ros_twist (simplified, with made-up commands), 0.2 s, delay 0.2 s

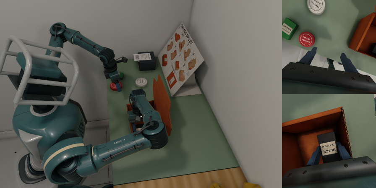R 407 -73 25, -8 -29 -95, -96 28 0, 51. L 407 205 125, 18 -3 -98, -16 -99 0, 79. Base. Camera 77 -677 991, 34 62 -71, 88 -48 1

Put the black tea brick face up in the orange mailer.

right_twist: {linear: {x: -0.001, y: 0.000, z: 0.006}, angular: {x: 0.00, y: 0.00, z: 0.00}}
right_gripper: {position: 0.048}
left_twist: {linear: {x: 0.000, y: 0.000, z: 0.000}, angular: {x: 0.00, y: 0.00, z: 0.00}}
left_gripper: {position: 0.079}
cmd_vel: {linear: {x: 0.000, y: 0.000}, angular: {z: 0.00}}
